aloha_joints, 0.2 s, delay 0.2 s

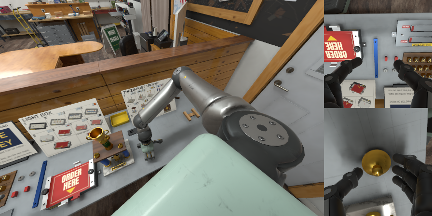R joints 81 30 -125 110 -54 -16 9, 371 -145 40, -7 3 -100, -91 40 8, 52, tips 0 -36 145, 23 33 147, 0 33 147, -23 34 147. L joints 115 65 -127 87 -76 11 1, 513 500 262, 0 0 -100, 33 94 0, 55, tips 0 37 145, 23 -102 129, 0 -36 147, -23 -103 129. Torso joints 910. Base. Camera 116 -48 784, 51 -42 -75, -63 -77 0
[2.013, 1.126, -2.222, 1.519, -1.335, 0.199, 0.016, 0.44, 0.000, 0.037, 0.145, 0.023, -0.102, 0.129, 0.000, -0.036, 0.147, -0.023, -0.103, 0.129, 1.418, 0.530, -2.179, 1.919, -0.938, -0.271, 0.158, 0.41, 0.000, -0.036, 0.145, 0.023, 0.033, 0.147, 0.000, 0.033, 0.147, -0.023, 0.034, 0.147, 0.910, 0.000, 0.000, 0.000]

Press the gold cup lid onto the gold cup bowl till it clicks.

[2.013, 1.125, -2.222, 1.519, -1.335, 0.200, 0.016, 0.44, 0.000, 0.038, 0.145, 0.023, -0.101, 0.130, 0.000, -0.036, 0.147, -0.023, -0.102, 0.129, 1.418, 0.530, -2.179, 1.919, -0.937, -0.271, 0.158, 0.30, 0.000, -0.029, 0.145, 0.023, 0.026, 0.147, 0.000, 0.025, 0.147, -0.023, 0.026, 0.147, 0.910, 0.000, 0.000, 0.000]
